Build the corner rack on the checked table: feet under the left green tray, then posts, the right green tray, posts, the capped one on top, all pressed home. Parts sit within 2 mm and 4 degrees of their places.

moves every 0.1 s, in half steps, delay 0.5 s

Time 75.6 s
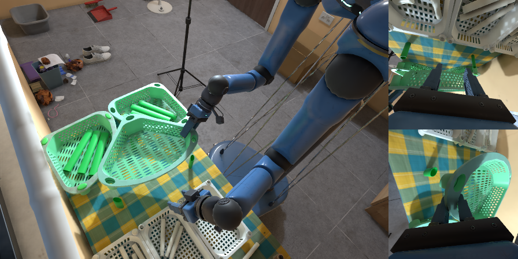C554 R516696374456578455447437443024e601671451 L512695311449577539429488430052e596671343

hold
R500498500
hold
hold
hold
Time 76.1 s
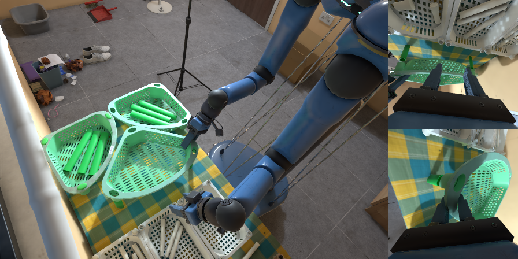C554 R518708371456578454448437443024e602671451 L512695309449578537430487430052e596671343

hold
hold
hold
R500500500500500498500
R502502502503500495500
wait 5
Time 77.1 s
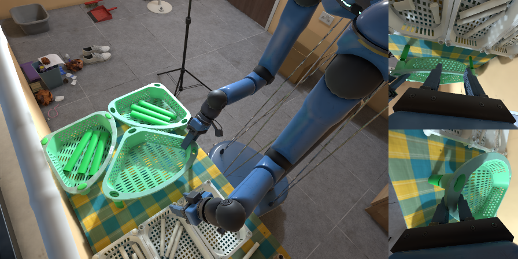C554 R518708371458579455447438442024e602671450 L513695309449578537430487430052e596671343

hold
hold
hold
hold
R500498498
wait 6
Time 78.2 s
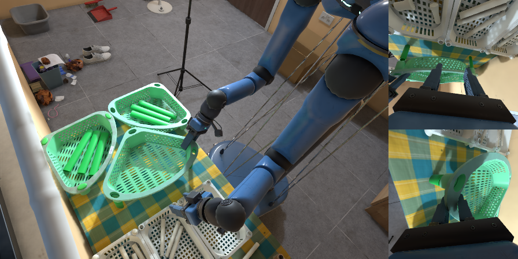C554 R518708371459580456446440442024e601671450 L513695309449578537430487430052e596671343

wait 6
R500502500
R500504500
R502504500
R502504500
hold
R500500500
R500500498500498502500
R498498498
hold
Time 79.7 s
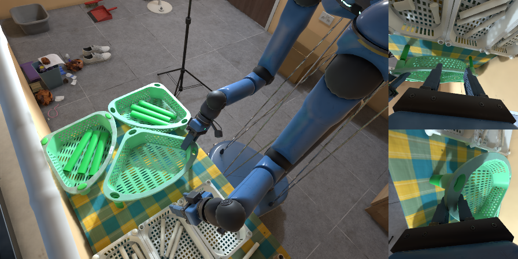C554 R518709371458580456446439442024e601671450 L512695309449578537430487430052e596671343

R500498500
hold
hold
hold
hold
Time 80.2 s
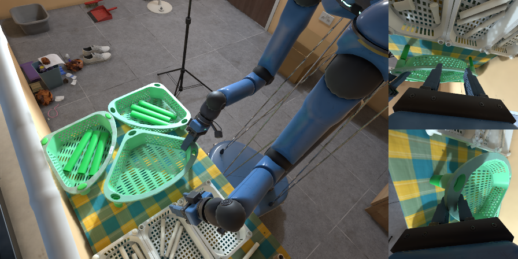C554 R518710370459580456447439441024e601671450 L512695309449578537430487430052e596671343

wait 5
R500498502
hold
R500498500
hold
hold
hold
hold
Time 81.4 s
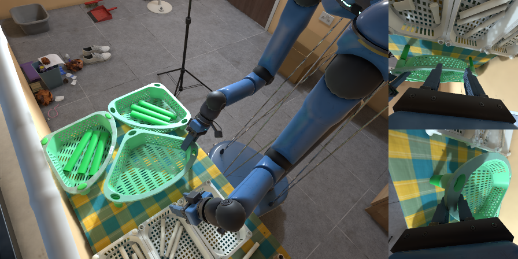C554 R518710370459580456447439441024e601671450 L512695309449578537430487430052e596671343

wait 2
R500498500500502500500
hold
R500502500
R502506500
R502506500
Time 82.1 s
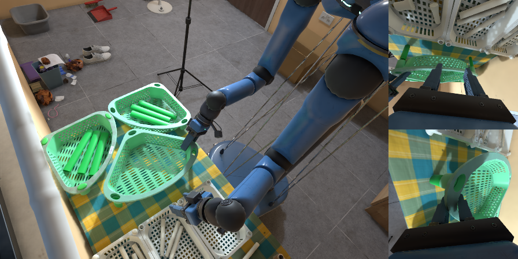C554 R518710370459580456447439441024e601671450 L512695309449578537430487430052e596671343

R500504500
hold
hold
R498498502498500502500
hold
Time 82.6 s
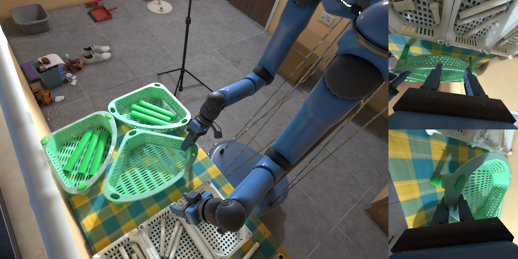C554 R518711370459580456446440441024e601671450 L512695309449578537430487430052e596671343

R500498502
hold
hold
hold
hold
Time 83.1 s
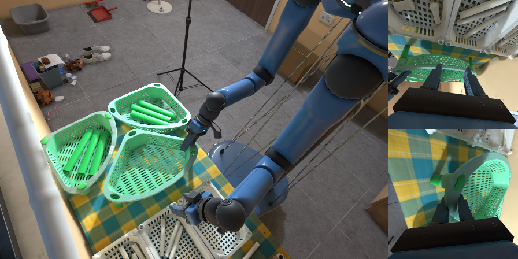C554 R518711371459580456446440442024e601671450 L512695309449578537430487430052e596671343

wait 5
R498498500
R498502500498498502500
R500506502
R502508502498500502500
R500506500
hold
hold
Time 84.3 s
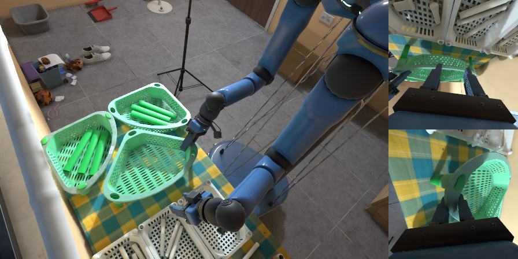C554 R518711371459580456446440442024e601671450 L512695309449578537430487430052e596671343

hold
hold
hold
hold
hold
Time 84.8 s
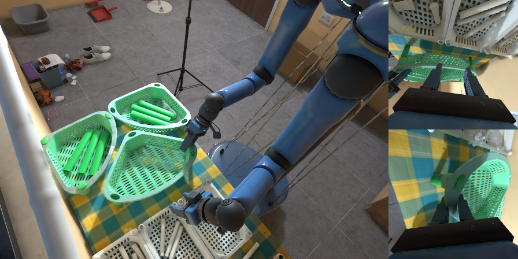C554 R517713371459579455446439442024e601671450 L512695309449578537430487430052e596671343

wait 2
R502504500498500502500
R502510500497500503500
R502512500
R502510498499500504500
R502510498499502504500
R502510500
R502506500500500502500
hold
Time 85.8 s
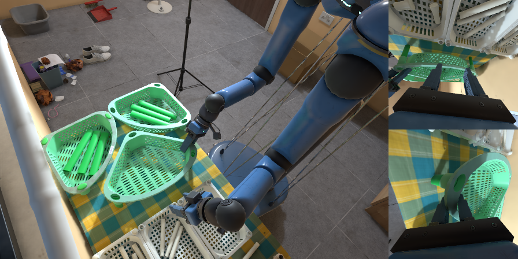C554 R518714371458578454447438443024e602671451 L512695309449578537430487430052e596671343

R502500502
R502498502
hold
hold
hold
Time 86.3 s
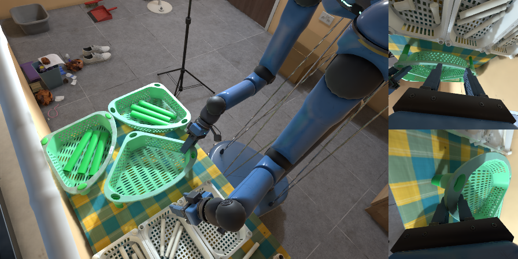C554 R518716370456577454448436443024e603671451 L513695309449578537430487430052e596671343

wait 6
R500500500500500500525
hold
hold
hold
hold
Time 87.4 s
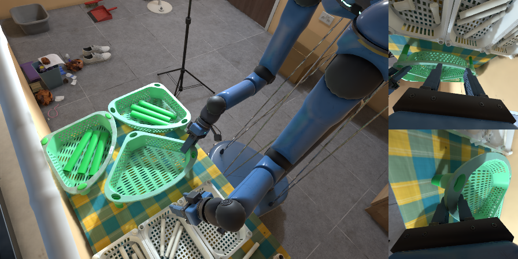C554 R518716371456577454448437443024e603671451 L513695309449578537430487430052e596671343

hold
hold
hold
R508482510 L496498518494510501497
R520464521 L492498537483520503500
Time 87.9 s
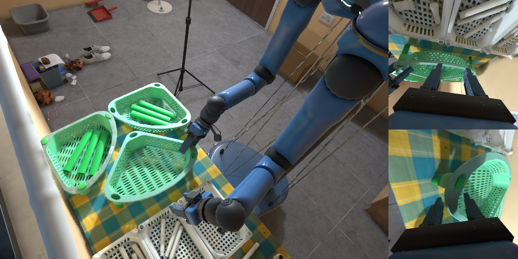C554 R518716371456577454448437443049e603671451 L513695309449578537430487430052e596671343

R532446533 L487496563474530505500
R537434547 L482494582472536506500
R529436567 L480496594472540506497
R517446585500502498500 L478496595470540508500
R506458595500504498500 L477498597472540508497
R499468602500504498500 L475498597474540509500
R494474607502504498500 L475498597473540511497
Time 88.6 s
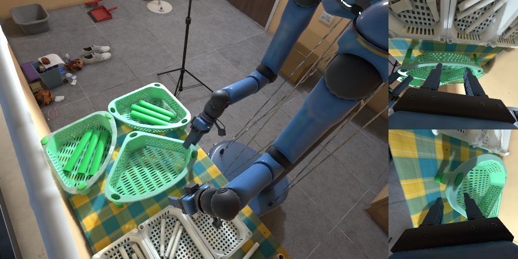C554 R522709375456577454448437443049e607672455 L511695317452581534421478442050e598672346

R491476609502504498500 L473500597473540511500
R489480608 L474500595473540511497
R489482610500504498500 L473500597473542511500
R489482610 L473504597473542511500
R489482610502504498500 L471504596475542513500
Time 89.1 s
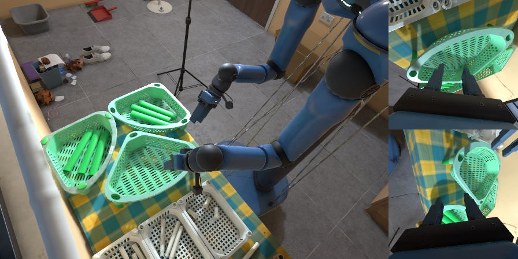C554 R526695398456578455446437444049e619671463 L504694344459587528409461485044e600672349

R489484610502504498500 L473504597475544513500
R489484608502504498500 L473504597475544513500
R490484606502504498500 L471508596474544515500
R489484600502504498500 L471510596474544515500
R492488578500504498500 L471510598474546515500
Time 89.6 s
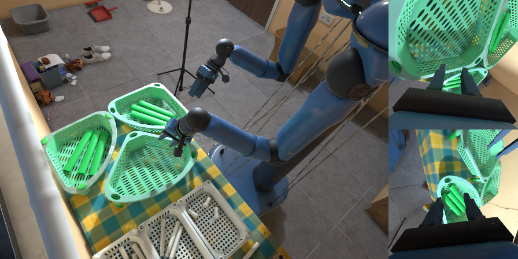C554 R524689428456578456444438446049e625670458 L497694371459589520417455532038e595671350

R495494554500504498500 L469512596474548517500
R498498528 L469516596473550519500
R500498508 L470518594473550519500
L470524594473552521500
L469530589475554523500
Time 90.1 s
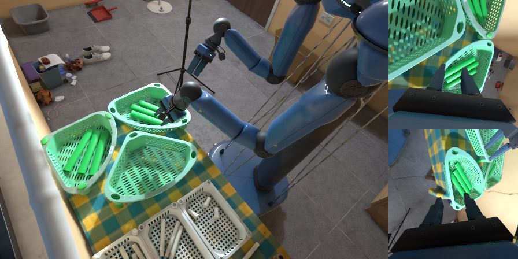C554 R521684457455579459441439447049e615672455 L489697398455588515445459573038e585670357

L470540582474556525500
L473546568474554525500
L481544541482538519500
L488536518492522510500
L493520503497510505500
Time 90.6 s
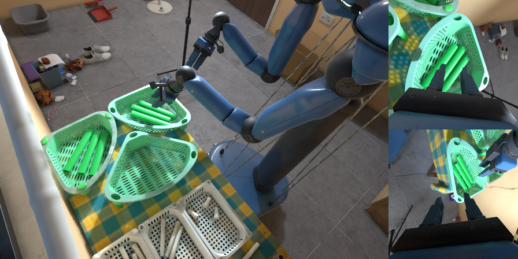C554 R521683464455580460440440448049e611672456 L480702425447583516493477597038e575665369

L497506497500504502500
hold
hold
hold
hold
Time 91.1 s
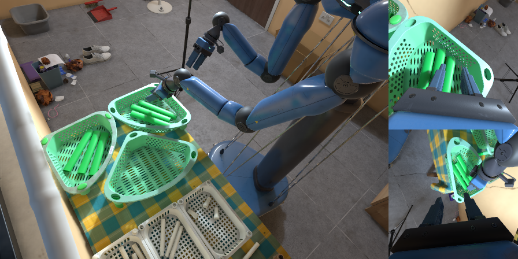C554 R521683465455580460440440448049e611672456 L474713441440577523535499594038e571662376

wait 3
L498516502
L495534503
L493544503
L494548501
L496540501
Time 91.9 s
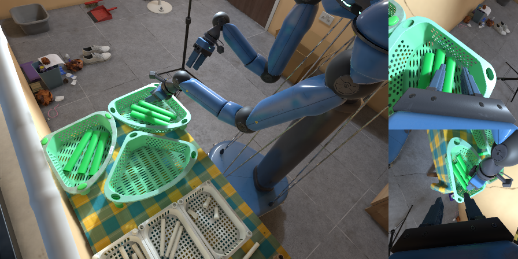C554 R521683464455580460440440448049e611672456 L474714440440576524537500593038e571662376

L498528502
L498522502
L498516502
L498510500
hold
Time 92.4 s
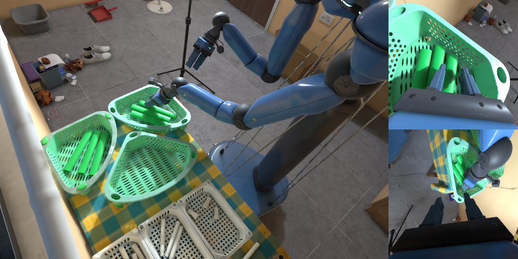C554 R521683464455580460440440448049e611672456 L472724441440577524537500593038e568660378

hold
L502498500500498500497
L502498500500498500497
L500500500500500500497
L500500500
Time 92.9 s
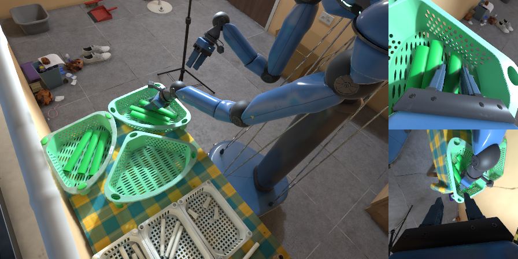C554 R521683464455580460440440448049e611672456 L472729441440576524537500593038e566659379

L500500500500500500497
hold
L500500500500500500497
hold
L500500500500500498497
